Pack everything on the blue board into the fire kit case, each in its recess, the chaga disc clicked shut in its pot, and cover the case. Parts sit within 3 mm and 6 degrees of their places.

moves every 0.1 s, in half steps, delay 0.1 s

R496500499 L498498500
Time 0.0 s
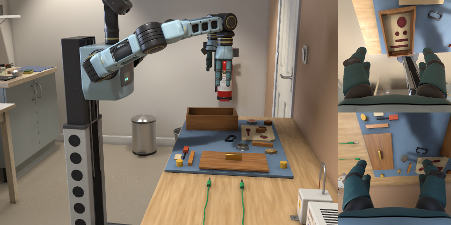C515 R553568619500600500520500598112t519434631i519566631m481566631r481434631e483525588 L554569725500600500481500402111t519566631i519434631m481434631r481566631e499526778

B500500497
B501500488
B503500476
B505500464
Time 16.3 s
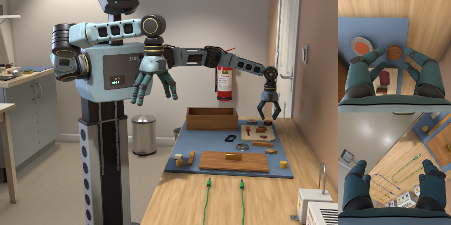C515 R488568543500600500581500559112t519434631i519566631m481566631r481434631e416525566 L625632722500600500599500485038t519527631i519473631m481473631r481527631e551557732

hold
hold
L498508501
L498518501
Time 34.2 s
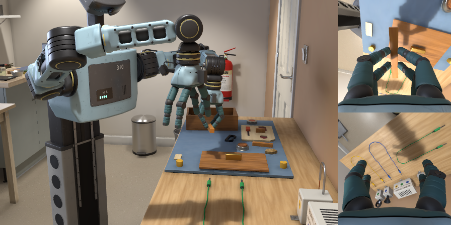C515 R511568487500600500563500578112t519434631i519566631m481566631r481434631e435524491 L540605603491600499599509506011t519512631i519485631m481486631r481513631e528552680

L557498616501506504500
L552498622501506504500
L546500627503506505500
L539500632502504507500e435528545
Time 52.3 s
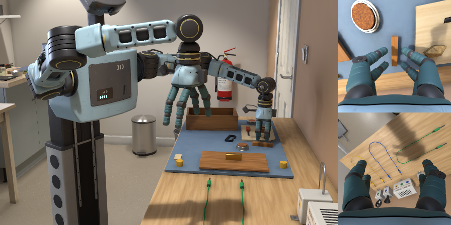C515 R511568487500600500563500578112t519434631i519566631m481566631r481434631e435524491 L599632640500600500533500594027t519522631i519478631m481478631r481522631e533558675

L498528500
L498528501
L496522501
L496514499
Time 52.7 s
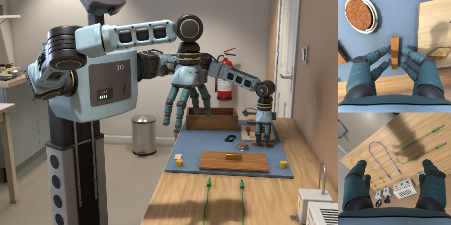C515 R512568487500600500563500578112t519434631i519566631m481566631r481434631e435524491 L599637640500600499533500594027t519522631i519478631m481478631r481522631e533559674

L496508499
hold
hold
Lt500495500i500505500m500506500r500495500
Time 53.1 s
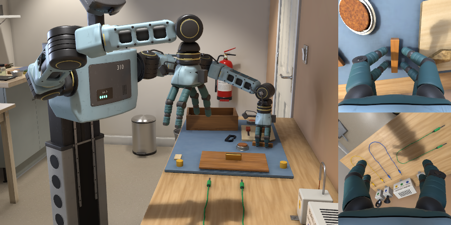C515 R512568487500600500563500578112t519434631i519566631m481566631r481434631e435524491 L599639640500600499533500594027t519522631i519478631m481478631r481522631e533560674

hold
Lt500495500i500505500m500506500r500495500
Lt500495500i500505500m500506500r500495500
Lt500495500i500505500m500506500r500495500
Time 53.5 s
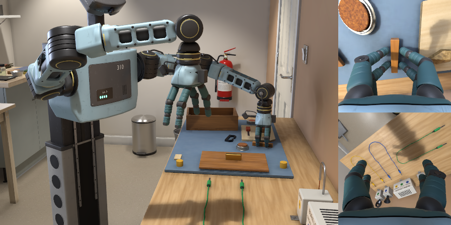C515 R512568487500600500563500578112t519434631i519566631m481566631r481434631e435524491 L599639640500600499533500594017t519516631i519483631m481484631r481517631e533560674

Lt500495500i500505500m500506500r500495500
Lt500498499i500502499m500503499r500497499
Lt500495498i500507497m500508496r500492497
L498498500t500492496i500512495m500513494r500488494
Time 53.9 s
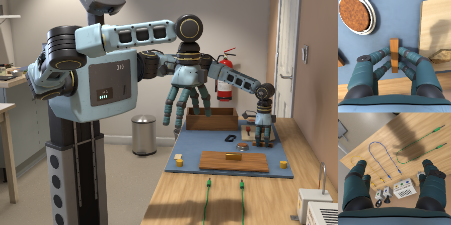C515 R511568487500600500563500578112t519434631i519566631m481566631r481434631e435524491 L599639640501600499533500594013t519514632i519485631m481486632r481515632e533560674

Lt500492496i500514494m500514493r500486494
Li500513495m500514494
Lr500487495
hold
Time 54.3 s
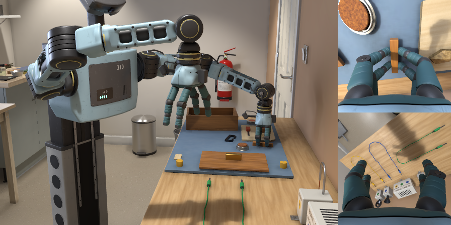C515 R512568487500600500563500578112t519434631i519566631m481566631r481434631e435524491 L599639640500600499533500594011t519513630i519486631m481487631r481514631e533560674

hold
L496480501
L495460503
L485424517500508500500
L470396536500518500500
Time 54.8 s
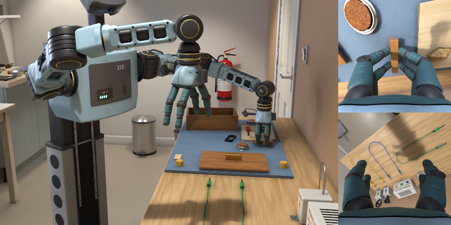C515 R512568487500600500563500578112t519434631i519566631m481566631r481434631e435524491 L598633641501600499534500594011t519513630i519486631m481487631r481514631e532558676

L451382564500532500500
L432388588500544502500
L417414609501556502500
L408442621501562502500e397488581
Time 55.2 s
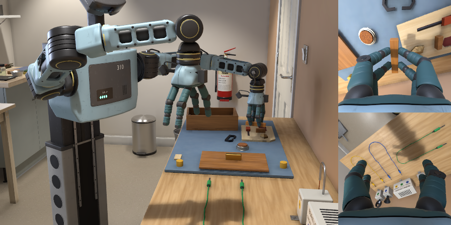C515 R511567487500600500563500578112t519434631i519566631m481566631r481434631e435524491 L589615654501600499555500584011t519513630i519486631m481487631r481514631e520554689

L401468630501566502500e387494573
L398486633501568502500e379494562
L396496635501570502500e378496552
L396498635501570502500e379496540
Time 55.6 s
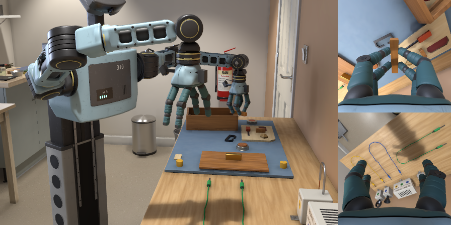C515 R511568487500600500563500578112t519434631i519566631m481566631r481434631e436524491 L573611676500600500582500557011t519513630i519486631m481487631r481514631e500553700

L396498635501570502500e377494529
L396500635502570500500e384492518
L399500631502570500500e390494509
L402504626502566500500e404500503
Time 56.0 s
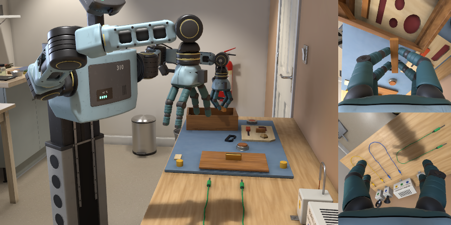C515 R511568487500600500563500578112t519434631i519566631m481566631r481434631e436524491 L556611698501600500598499519011t519513630i519486631m481487631r481514631e479552704

L415516607501556502500e426502498
L433532584500544502500e447508497
L458556553500528500500e471514499
L477574527e491516502
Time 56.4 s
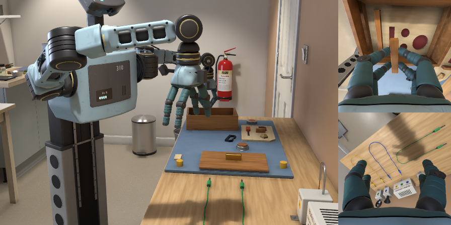C515 R511567487500600500563500578112t519434631i519566631m481566631r481434631e436524491 L544616714500600500600500492011t519513630i519486631m481487631r481514631e468553704

Re500498500 L489582510502506500500e504520501
L495578503e510522501
L498560501
L498542500
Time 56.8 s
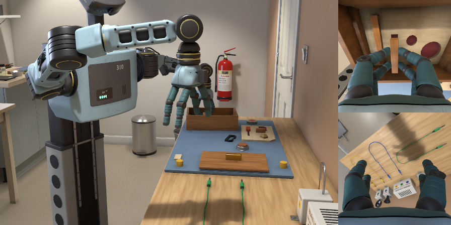C515 R512568487500600500563500578112t519434631i519566631m481566631r481434631e436524491 L543630715499600500599501489011t519513630i519486631m481487631r481514631e470556704

hold
hold
hold
hold
hold
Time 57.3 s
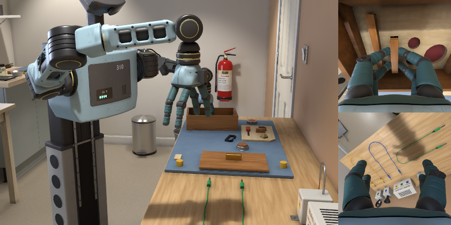C515 R511568487500600500563500578112t519434631i519566631m481566631r481434631e436524491 L543633715500600500599500489011t519513630i519486631m481487631r481514631e470557704

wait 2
L498506500
L498512500
L498514500
L498512500t500493498
L498510500
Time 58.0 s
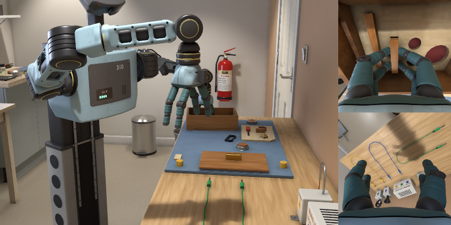C515 R511568487500600500563500578112t519434631i519566631m481566631r481434631e436524491 L543635715500600500599500489011t519513630i519486631m481487631r481514631e471558704

Lt500495499i500510496m500510496r500490496
L498504500t500498499i500503499m500504499r500497499
Lt500501499i500499500m500499500r500501500
Lt500503499i500496500m500497500r500503500
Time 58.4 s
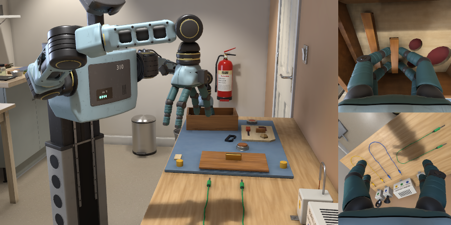C515 R511568487500600500563500578112t519434631i519566631m481566631r481434631e436524491 L543636715500600500599500489012t519514631i519486631m481487631r481515631e471558704

Lt500504500i500496500m500495500r500504500
Lm500496500
Lt500501500
Lm500497500r500503500
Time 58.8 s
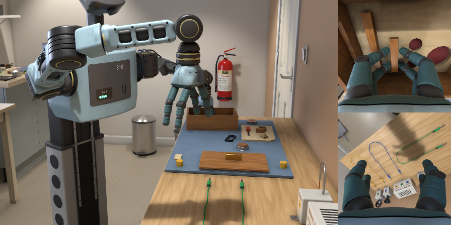C515 R511568487500600500563500578112t519434631i519566631m481566631r481434631e436524491 L543636715500600500599500489020t519518630i519482631m481483631r481518631e471558704

hold
hold
Lm500498501r500502501
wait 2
L496482499
L498462500t500506500i500494500m500491500r500508500
L502428490t500509501i500492500m500490500r500508500e490486499
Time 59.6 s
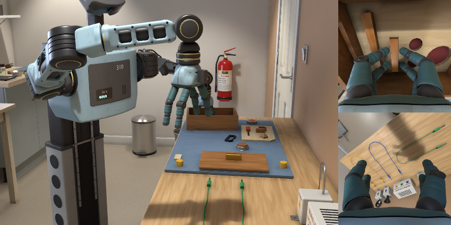C515 R512568487500600500563500578112t519434631i519566631m481566631r481434631e436524491 L543635715500600500599500489020t519517630i519481631m481481631r481520631e470557704

L508402475m500493500r500506500
L520398447500498500500
L535412418500496500500t500502500i500498500
L551442387500494500500e551492503
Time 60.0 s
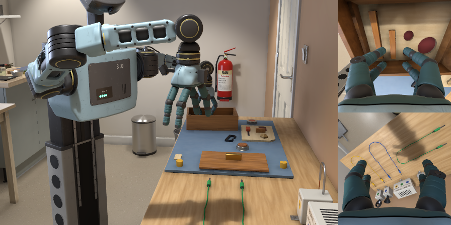C515 R511568487500600500563500578112t519434631i519566631m481566631r481434631e436524491 L546620710500600501599500490036t519526631i519474631m481473631r481527631e471553704

L560470367500494500500e570502501
L565488356500492500500
L564494353498492500500
L564496351498492500500
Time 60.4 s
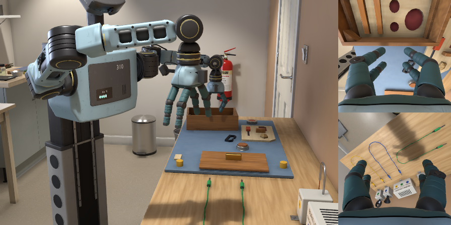C515 R512568487500600500563500578112t519434631i519566631m481566631r481434631e436524491 L556614688500600501600500494037t519527631i519474631m481473631r481527631e484553704

L564498351498494500500e615508475
L564500351498494500500
L564498351498492500500
L564498351499492498500
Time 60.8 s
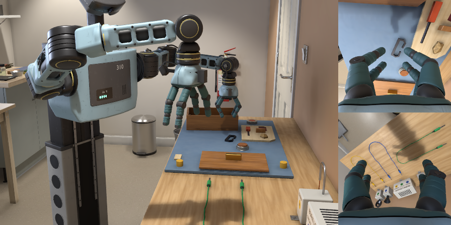C515 R511568487500600500563500578112t519434631i519566631m481566631r481434631e436524491 L568614663499600501600501498037t519527631i519474631m481473631r481527631e504553699

L564498351499492498500
L564498351499494498500
L566498352499494498500
L566498352499494498500
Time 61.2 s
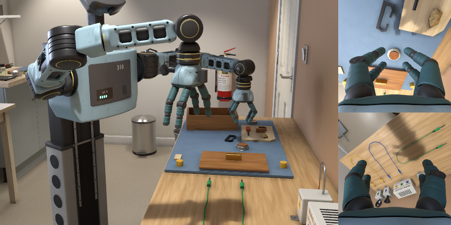C515 R512568487500600500563500578112t519434631i519566631m481566631r481434631e435524491 L579614638499600501600501502037t519527631i519474631m481473631r481527631e524554685

L566500352499492498500
Re506502501 L564508351499492498500e585504369
L564520353499492498500
L565538358499494498500
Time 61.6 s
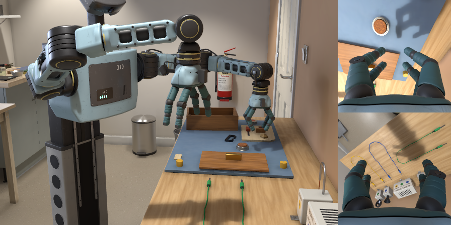C515 R512568487500600500563500578112t519434631i519566631m481566631r481434631e435524491 L591615613499600501600501507037t519527631i519474631m481473631r481527631e539556664

L560556367499494498500
L549568387499494498500
L539570411
L524558446
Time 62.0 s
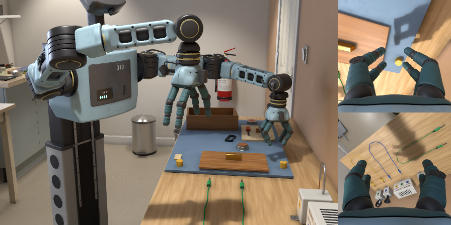C515 R512568487500600500563500578112t519434631i519566631m481566631r481434631e435524491 L601625591498600500599502510037t519527631i519474631m481473631r481527631e545560639

L513540474
L504522493
hold
hold
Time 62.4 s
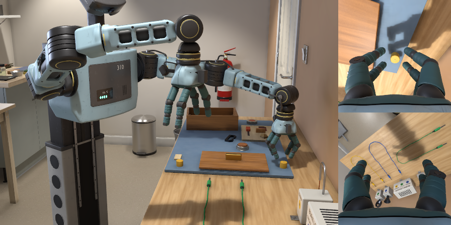C515 R511567487500600500563500578112t519434631i519566631m481566631r481434631e435524491 L603631586499600500599501511037t519527631i519474631m481473631r481527631e544563633

hold
hold
L498508501
L498518501500498498500
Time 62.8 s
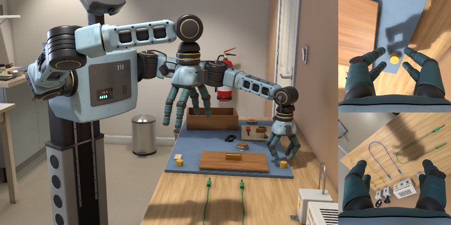C515 R511568487500600500563500578112t519434631i519566631m481566631r481434631e435524491 L604632586500600500599500511037t519527631i519474631m481473631r481527631e544563633

L498524501
L498524501
L498520501
L498514501
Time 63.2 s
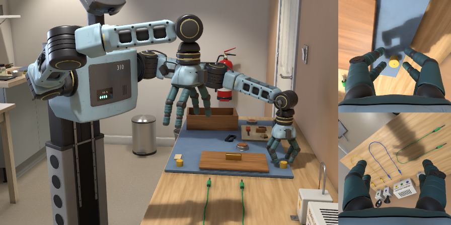C515 R512568487500600500563500578112t519434631i519566631m481566631r481434631e435524491 L604636586500600500599500512037t519527631i519474631m481473631r481527631e544565632

hold
L496502501
hold
Lt500495500i500504500m500506500r500495500
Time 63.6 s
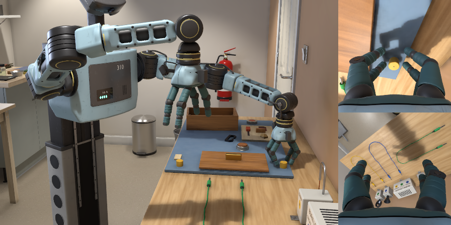C515 R511568487500600500563500578112t519434631i519566631m481566631r481434631e435524491 L604638586500600500599500512037t519527631i519474631m481473631r481527631e544565632

hold
Lt500495500i500504500r500495500
Lt500495500i500504500m500505500r500495500
Lt500496500i500504500m500504500r500495500
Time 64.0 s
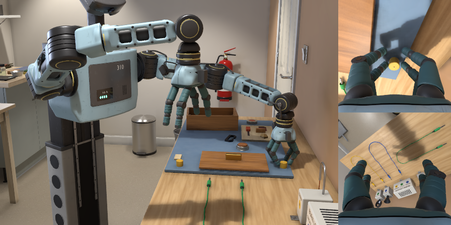C515 R511568487500600500563500578112t519434631i519566631m481566631r481434631e435524491 L604638586500600500599500512027t519521631i519478631m481479631r481521631e544565632

Li500504500
Lt500499499i500503499m500504498r500496498
Lt500496499i500507498m500510497r500491497
Lt500493497i500511496m500515494r500486495
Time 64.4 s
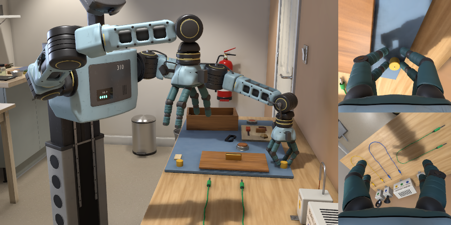C515 R511568487500600500563500578112t519434631i519566631m481566631r481434631e435524491 L604638586500600500599500512019t519518630i519482630m481481631r481519631e544565632

Lt500492497i500511496m500516494r500485495
Lt500495498
Lt500506502i500493503m500500501r500499500
Lt500507503
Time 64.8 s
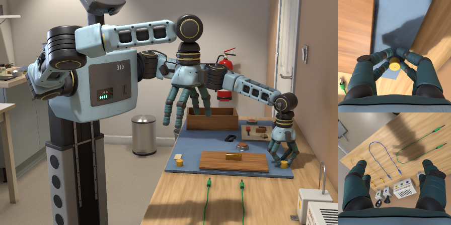C515 R511568487500600500563500578112t519434631i519566631m481566631r481434631e435524491 L604638586500600500599500512004t519512628i519491627m481482631r481519631e544565632

Lt500506503r500498500
hold
Li500498501m500503499r500497500
hold
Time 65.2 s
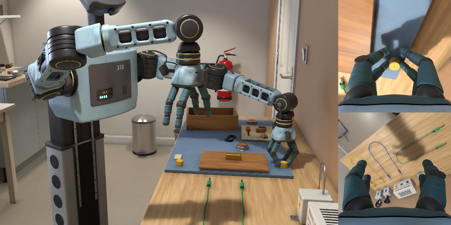C515 R511568487500600500563500578112t519434631i519566631m481566631r481434631e435524491 L604638586500600500599500512019t519518631i519483631m481480632r481520631e544565632

L496498501m500504499r500496500
Lr500496499
Lm500504499
Lr500495499
Lm500504498
Lm500505498r500495498
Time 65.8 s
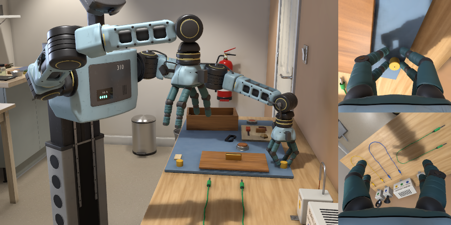C515 R511568487500600500563500578112t519434631i519566631m481566631r481434631e435524491 L604638586500600500599500512019t519518631i519482631m481481632r481519632e544565632

L496494501
L496482501r500495498
L495462505r500494498
L489430518500502500500m500506498
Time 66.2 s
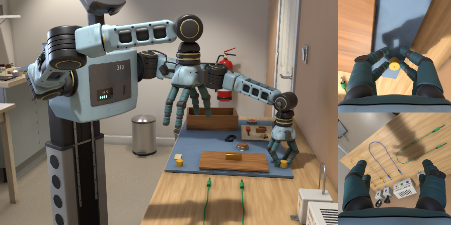C515 R512568487500600500563500578112t519434631i519566631m481566631r481434631e435524491 L604635586501600500599499512019t519518631i519482631m481481631r481519631e544564633

L482402537
L471386567500504500500
L462388594
L452410618500504502500m500506498
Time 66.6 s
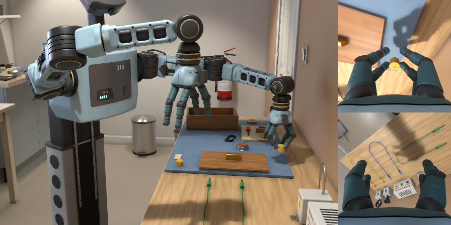C515 R511568487500600500563500578112t519434631i519566631m481566631r481434631e435524491 L600619595501600500600499510019t519518631i519482631m481481631r481519631e544557648

L446434633500506502500m500507498r500493498
L442462642501506502500
L440482648501506502500
L438494649501506502500
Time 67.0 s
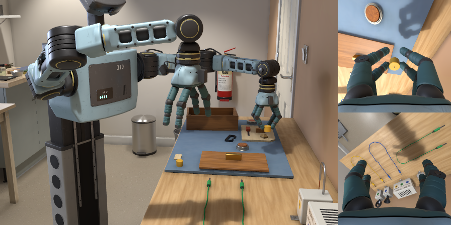C515 R512567487500600500563500578112t519434631i519566631m481566631r481434631e435524491 L591610618501600500600499507019t519518631i519482631m481481631r481519631e535554671

L437498651501506502500m500508498
L438498649501506502500r500492497
L440498650501506502500
Re506502501 L440498650501506502500e398502575
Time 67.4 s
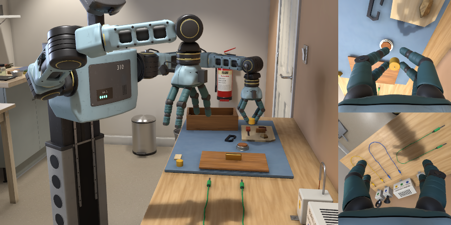C515 R511567487500600500563500578112t519434631i519566631m481566631r481434631e435524491 L581610643501600500600499503019t519518631i519482631m481481631r481519631e519554689

L439498652502506500500e395506566
L438500649500506500500m500509498
L438500649500506502500r500492498
L438498649501506502500
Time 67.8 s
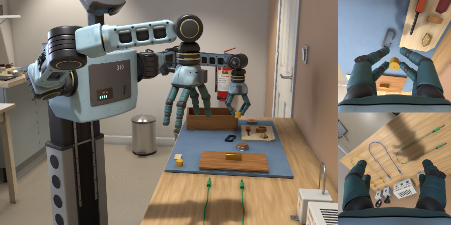C515 R511568487500600500563500578112t519434631i519566631m481566631r481434631e436524491 L572610668501600499600499500019t519518631i519482631m481481632r481518631e501554700

L440498650502506500500e408500528
L440500650502508500500m500509497e414502522
L440506648r500491497e423508511
L442520638502506500500m500509497
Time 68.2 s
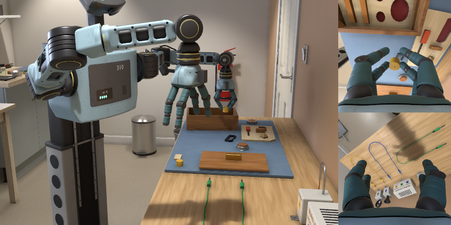C515 R511567487500600500563500578112t519434631i519566631m481566631r481434631e436524491 L562611694500600499600499496019t519518631i519482631m481482632r481519631e485554704

L448538625502506500500r500490497
L460560595
L471576567e485514500
L483580535m500510497e498518500
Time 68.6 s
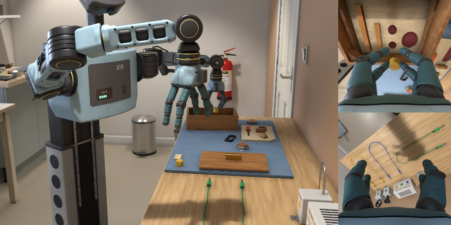C515 R511568487500600500563500578112t519434631i519566631m481566631r481434631e436524491 L555620711500600499600500493019t519518631i519482631m481482632r481519631e479556704

L492574516e502522499
L497554505r500489497e511516499
L498536500m500510496
L498518500
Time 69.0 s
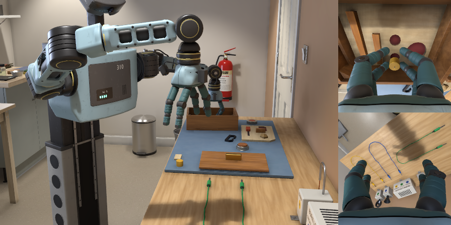C515 R512567487500600500562500578112t519434631i519566631m481566631r481434631e436524491 L554630714500600500600500493019t519518631i519482631m481482632r481519631e480559704

hold
L496502499
hold
Lr500489496
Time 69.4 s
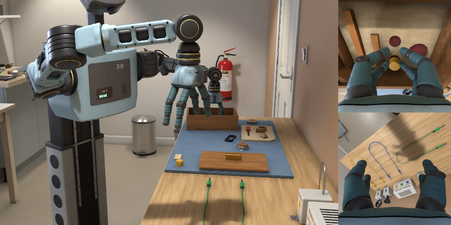C515 R511568487500600500563500578112t519434631i519566631m481566631r481434631e436524491 L554632713500600500600500493019t519518631i519482631m481482631r481519631e480559704

hold
Lr500488496
Lm500511496
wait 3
L498498500
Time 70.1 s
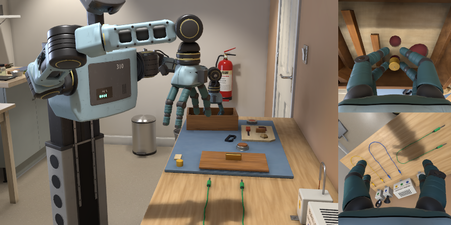C515 R511568487500600500563500578112t519434631i519566631m481566631r481434631e436524491 L554632713500600500600500493019t519518631i519482631m481481631r481518631e480559704

L499498498
Lm500512496r500488496
hold
L498498500
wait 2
L498504500
L498510500r500487496
L498516500m500513496
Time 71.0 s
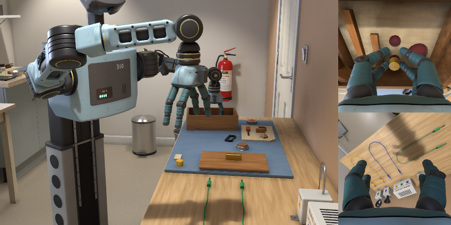C515 R511568487500600500563500578112t519434631i519566631m481566631r481434631e436524491 L554632713500600500600500493019t519518631i519482631m481482631r481518631e480559704

L500516500
L498514500r500487495
L498510500t500506500i500494500m500507497r500493496
L498504500500500500500t500509500i500491500m500503497r500498497
